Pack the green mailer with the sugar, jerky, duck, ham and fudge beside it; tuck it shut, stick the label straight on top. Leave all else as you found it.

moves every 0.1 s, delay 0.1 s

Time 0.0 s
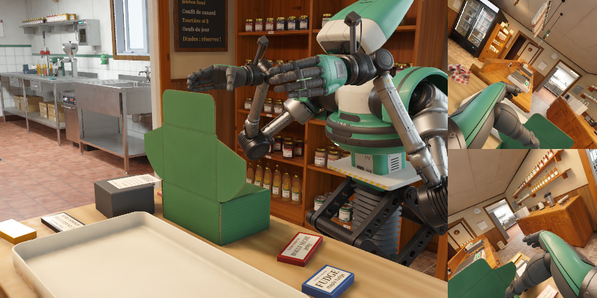C513 R490522553463530412408479532096t515488623i521606624m504606625r487607622l472604602e526583637 L527512467403522514517512598096t515512623i521394624m504394625r487393622l472396602e619579473

hold
R501496500e504502494 L501496501e496500503
R502489500e511503484 L502489501e490498509
R502481501500500501500e518499478 L502481501500500501500e487492514
R502475501e521493476 L502475501e486486515
R502471501e519487475 L501471501e484481515
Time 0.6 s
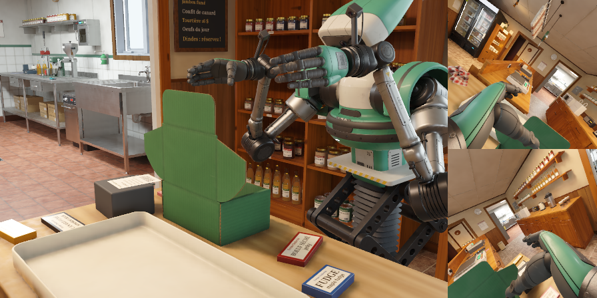C513 R491515553463530412408478532096t515488623i521606624m504606625r487607622l472604602e532582628 L527505467403521514517512598096t515512623i521394624m504394625r487393622l472396602e614576477

R501474500e518484481 L500474500e488481514
R499478499e517484487 L499477500e493481513
R499479499e517483488 L500478500e495481512
R500479500e516483488 L500478500e494481512
R500480500e516483488 L500480500e494482513
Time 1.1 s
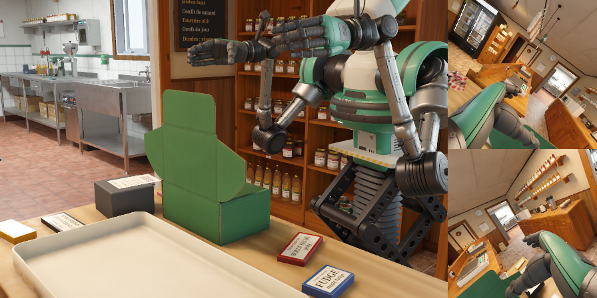C513 R491503553463530412408478532096t515488623i521606624m504606625r487607622l472604602e540573620 L528492467403521514517512598096t515512623i521394624m504394625r487393622l472396602e609565484

R499479500e517483486 L499480500e493482514
R499480499e519483485 L499481500e493483515
R499486499e523486487 L499485499e495486518
R499494500500500499500e522493487 L499493499e494493517
Re514499490 Le495499511
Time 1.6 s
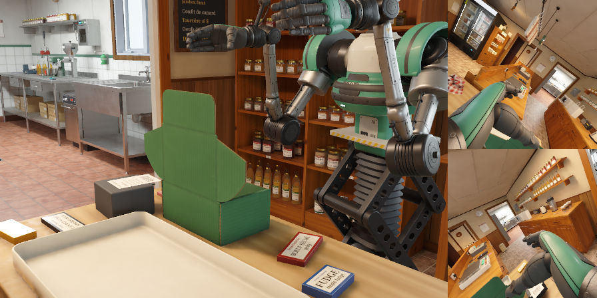C513 R491494553463530412408478532096t515488623i521606624m504606625r487607622l472604602e551565613 L527484467403521514517512598096t515512623i521394624m504394625r487393622l472396602e606558492

hold
L499499500
hold
hold
Lm500503500
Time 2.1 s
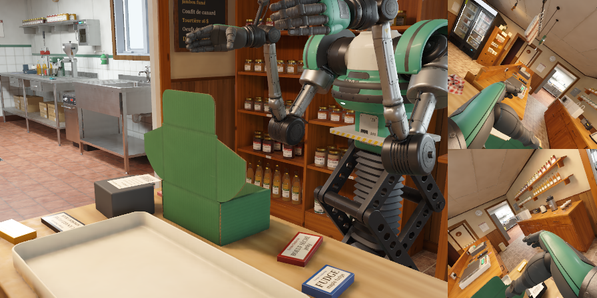C513 R490495553463531412408479532096t515488623i521606624m504606625r487607622l472604602e552565611 L527485467403522514517512598096t515512623i521394624m504394625r487393622l472396602e605558493

Li498500500m500520498r500513502l500503502
Li496500500m500547483r501546492l502524507
Li495500500m502556459r502561468l506556494
Lm502540454r502551450l507561465
Li498500500m502516466r501521456l504539454
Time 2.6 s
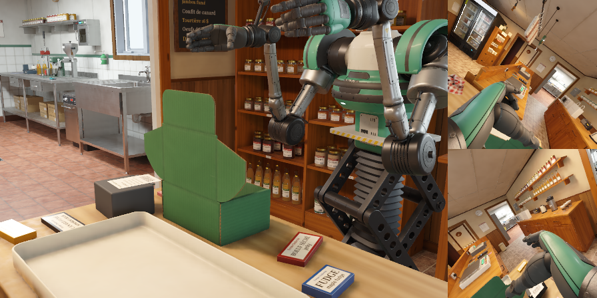C513 R490495553463530412408479532096t515488623i521606624m504606625r487607622l472604602e552565611 L527485467403522514517512598073t515512623i516395624m506453589r489455593l477451597e605558493

Lr501505475l502511464
Ll500500488
Lr501500496l501500498
Rm500497500 Lr500500498l501500498
Ri498500500m500480498r500487501l500497502 Lr500500498
Ri496500500m500453483r500460494l502476507
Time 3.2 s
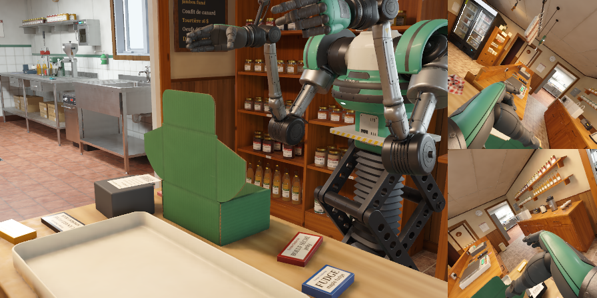C513 R490495553463530412408479532096t515488623i521606624m504604625r487606622l472604602e552565612 L527484467403522514517512598072t515512623i516395624m506456575r490460567l479462562e605558493

Ri495500500m502444459r502439468l506444494
Rm502460454r503448451l507439465 Ll500499499
Ri498500500m502484466r502475452l504461454
Rr501495473l502489464
Rl500500488
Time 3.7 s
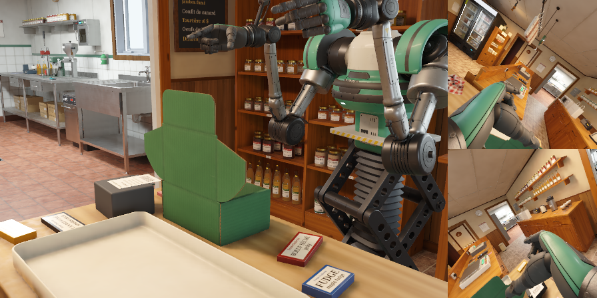C513 R490495553463530412408479532072t515488623i516604624m506544577r490540572l478538569e552565612 L527484467403522514517512598072t515512623i516395624m506456575r490460566l479461560e605558493

Rl501500498
Rr500500499l501500498 B500498503
Rl501500498 B500494509
B500488517
Rl500500499 B500481526
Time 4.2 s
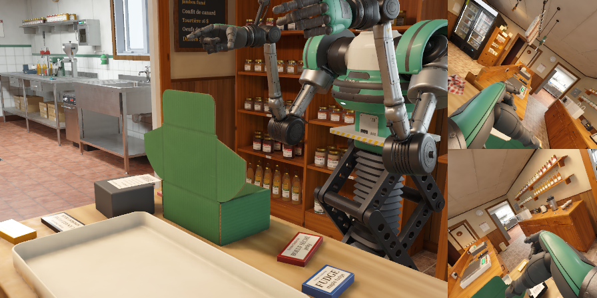C513 R491495551464531412407479530072t515488623i516605624m506544575r490540566l479538561e550565612 L528485466403521512515512598072t515512623i516395624m506456575r490460566l479461560e606558495

B500475534
B500470542
Rl500501499 B501465549
B501460556
R499500500 B501456562
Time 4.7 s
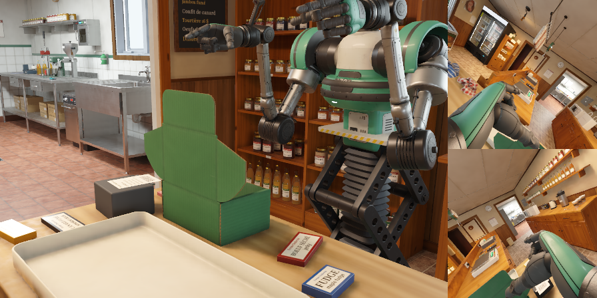C513 R490495547477530408404479517072t515488623i516605624m506544575r490540566l479539560e539565615 L540484468402521498501512599072t515512623i516395624m506456575r490460566l479461560e613558509

B502452568
B503448573
B503445578
L498500500500500499500 B503442581
B503440584
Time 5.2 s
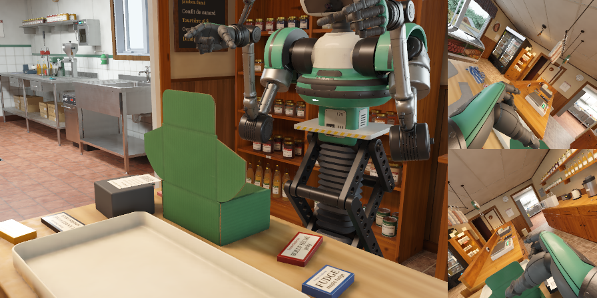C513 R491495538502530405403479491072t515488623i516605624m506544575r490540566l479539560e520565617 L559484475406522473475512596072t515512623i516395624m506456575r490460566l479461560e620558533

B503439585
B503439587
B503439587
B503439586
B503440584
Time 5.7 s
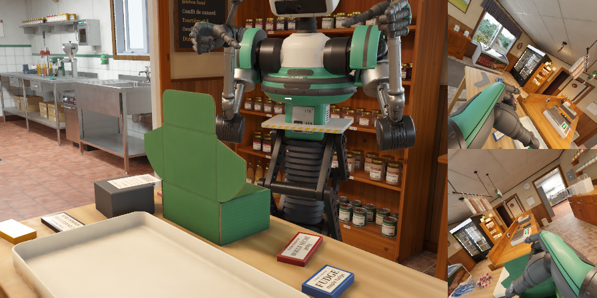C513 R495495528531530410410479462072t515488623i516605624m506544575r490540566l479539560e498565612 L579484489419522446447512584072t515512623i516395624m506456575r490460566l479461560e619558563

B503442582
B503444578
B503447574
B502451570
B502455565
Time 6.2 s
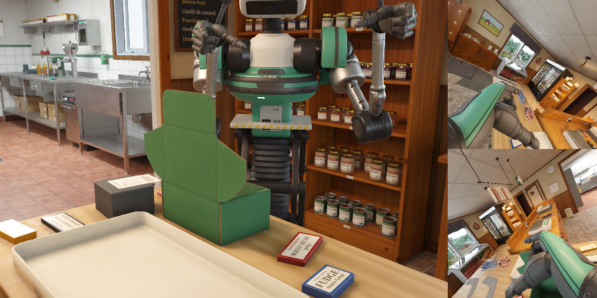C513 R500495521555530422425479438072t515488623i516605624m506544575r490540566l479539560e481565602 L592484507438522425426512566072t515512623i516395624m506456575r490460566l479461560e610558589

B501459558
B501463551
B500468544
B500474537
B500480529
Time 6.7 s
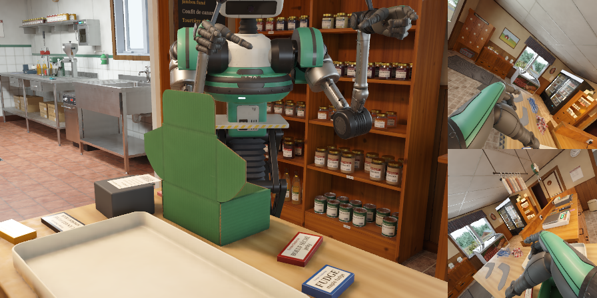C513 R505495516569530434438479425072t515488623i516605624m506544575r490540566l479539560e471565593 L598484520453522415414512550072t515512623i516395624m506456575r490460566l479461560e601558603

B500486520
B500492512
hold
hold
hold
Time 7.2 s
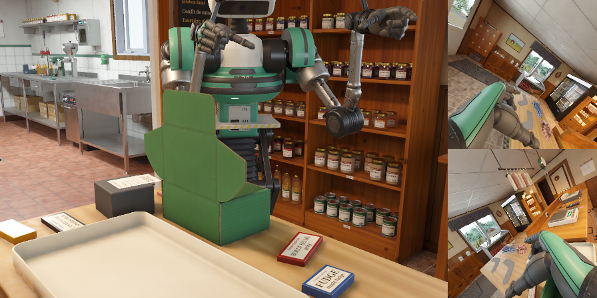C513 R507495515573530438442479421072t515488623i516605624m506544575r490540566l479539560e469565591 L600484524458522412412512545072t515512623i516395624m506456574r490460566l479461560e599558606

hold
hold
R485508497501500502500t500502500i500499500e477502498
R471517493503499505500t500507502i500493502e451502498
R456526488505499507500e434501503
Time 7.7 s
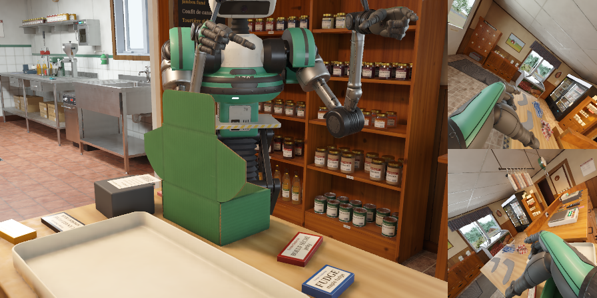C513 R504497514572533438442478421070t515489623i516604624m506544575r490540566l479539560e460566591 L600485524458522412412512546072t515512623i516395624m506456574r490460566l479461560e599558606

R446530486506498508500t500515503i500485503m500500498r500500499l500500499e441501512
R442533486507498508500t500502500i499497500m500499500r500500501l501500500e454503517
R443533486508499508500t500502499i499498499r500500501e464502518
R445534486508500508500t500498499i500503499m500500501r500500501
R445534486509501508500t500516501i501484501m500500498r500500498l500500498
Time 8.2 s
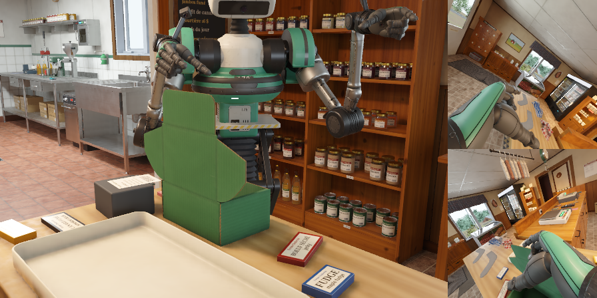C513 R479512508568548445447480418056t515498625i515595626m506543574r490540566l479539560e439567597 L600484524458522412412512546072t515512623i516395624m506456574r490460566l479461560e599558606

R445536486509501508500t500501500i500501500m500501500r500500499l499500500
R445538486510502507500t500498499i500503499l499500500
R447540486510503507500m500500501r500500501l500500501
R449541486510504507500
R452543486509505507500
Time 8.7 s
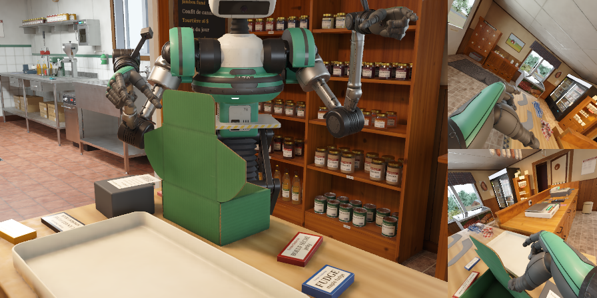C513 R448534500559566453447487416055t515499624i515595625m506544574r490540566l478539560e425565605 L600484524458522412412512546072t515512623i516395624m506456574r490460566l479461560e599558606

R454546486509507506500
R456548486509508506500
R457550486509508506500
R459552487509509506500
R461553488509510506500
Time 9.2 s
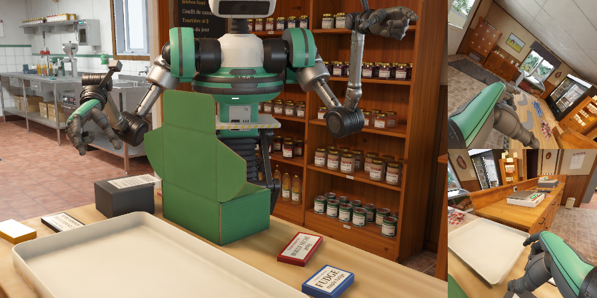C513 R424559493546579459439495421056t515499624i515595625m506544574r490540566l478539560e422564607 L600484524458522412412512546072t515512623i516395624m506456574r490460566l479461560e599558606

R465553488509509505500
R470553489508508504500
R479545493505506503500
R489535496502504502500
R496519498
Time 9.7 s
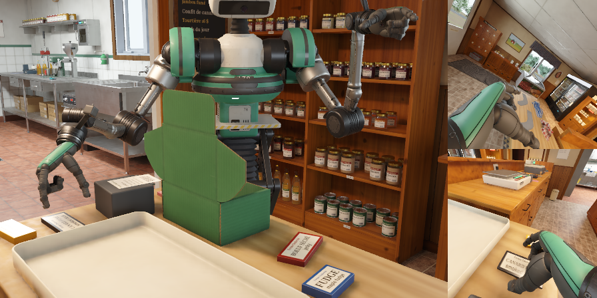C513 R408585488536587465429501429056t515499624i515595625m506544574r490540566l478539560e423563605 L600484524458522412412512546072t515512623i516395624m506456574r490460566l479461560e599558606

R500506500500501501500
hold
hold
hold
hold
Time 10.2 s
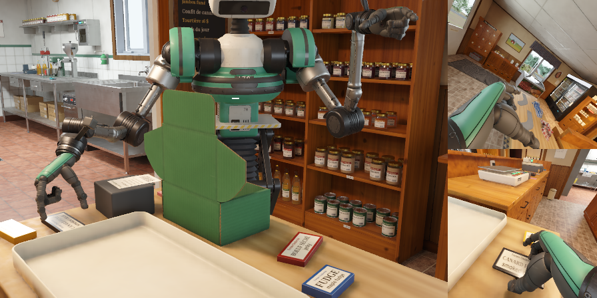C513 R407589488534587465428500430056t515499624i515595625m506544574r490540566l478539560e423564605 L600484524458522412412512546072t515512623i516395624m506456574r490460566l479461560e599558606

R499500500t500506500i500494500
R498502502t500512501i500488501m500500499r500500499l501500499
R497503504500501500500t500503500i500497500m501500500r500500501l501500500
R497504504t500501500i499500500m500500501r500500501
R498504502i500503500m500500501r500500501
R500505500
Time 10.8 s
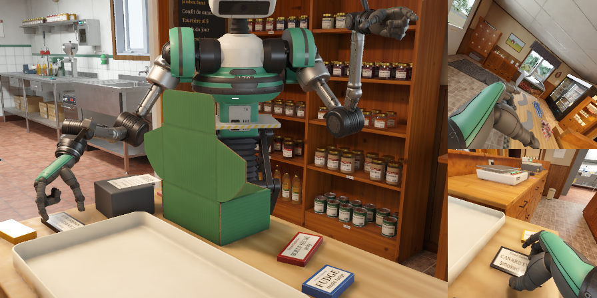C513 R406590489534587464428500431047t515505624i515590625m506544575r490540567l479539560e423564606 L600484524458522412412512546072t515512623i516395624m506456574r490460566l479461560e599558606

R500506500r500500499
R500506500
R500506501
R500505500
R500505500
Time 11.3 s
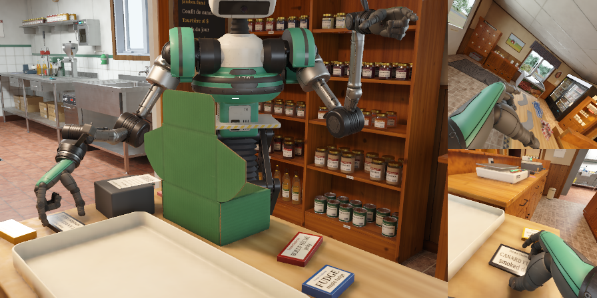C513 R406593489534587464428500431047t515505624i515590626m506544575r490540566l479539560e424565606 L600484524458522412412512546072t515512623i516395624m506456574r490460566l479461560e599558606

R500505500
R500506501
R500506500
R500506500
R500500500
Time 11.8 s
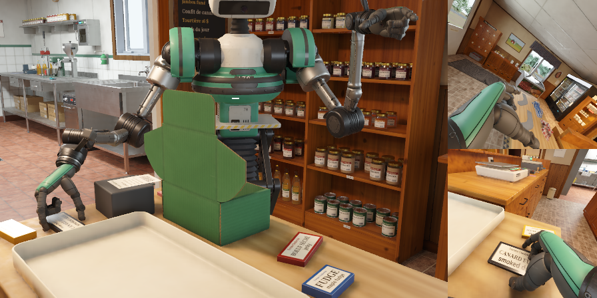C513 R406596489534587464428500431047t515505624i515589626m506544575r490540566l479539560e424565606 L600484524458522412412512546072t515512623i516395624m506456574r490460566l479461560e599558606

hold
Ri499499499
hold
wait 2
Rt499501500i500496500
R501499500t499507500i500491501
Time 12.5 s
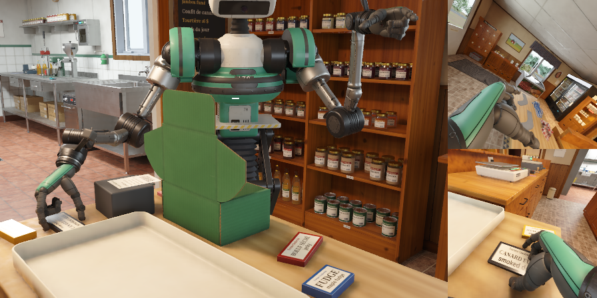C513 R406596489534587464428500431047t515505624i515589625m506544575r490540566l479539560e424565606 L600484524458522412412512546072t515512623i516395624m506456574r490460566l479461560e599558606

Rt499512500i500487501
Rt500511500i500494500
Rt501499500i501499500m500500499
Rt501502500i501495499m500500497r500500498l500500498
Rt501504500i501492500r500500497l500500497
